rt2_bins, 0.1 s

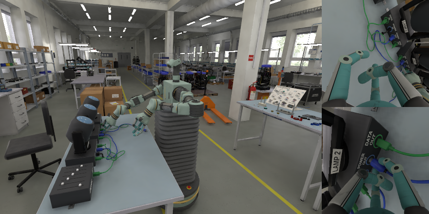R 688 32 898, 65 -9 -76, -74 13 -65, 28, tips 0 29 102, 17 8 152, -16 10 152. L 472 383 1019, 65 0 -76, 76 0 65, 36, tips 0 -28 102, 22 -12 147, -21 -13 147. Base. Camera 584 1410 1505, -27 -92 -29, -96 28 1

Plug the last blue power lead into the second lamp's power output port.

0 129 128 128 128 128 128 232 128 128 128 128 128 128 128 128 128 128 128 128 128 128 128 190 128 128 128 128 128 128 128 128 128 128 128 128
